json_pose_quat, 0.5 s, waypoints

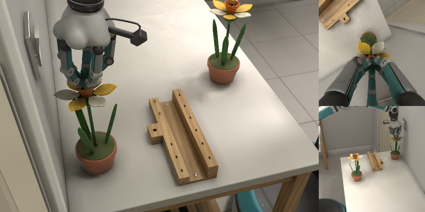R 811 83 253, 15 1 -99, 99 4 15, 6, tips 0 -10 146, 11 -3 147, 7 9 147, -6 9 148, -10 -3 147. Base. Camera 828 668 704, -20 -71 -68, -96 27 0
{"arm": {"position": [0.811, 0.083, 0.253], "rotation": [0.050, 0.690, 0.720, 0.054], "gripper": 0.006, "thumb": [0.000, -0.010, 0.146], "index": [0.011, -0.003, 0.147], "middle": [0.007, 0.009, 0.147], "ring": [-0.006, 0.009, 0.148], "little": [-0.010, -0.003, 0.147]}, "base": [0.000, 0.000, 0.000]}

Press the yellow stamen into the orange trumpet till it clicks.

{"arm": {"position": [0.810, 0.083, 0.258], "rotation": [0.048, 0.690, 0.720, 0.051], "gripper": 0.019, "thumb": [0.001, 0.010, 0.133], "index": [-0.020, 0.006, 0.123], "middle": [-0.011, -0.017, 0.123], "ring": [0.014, -0.017, 0.123], "little": [0.018, 0.007, 0.124]}}
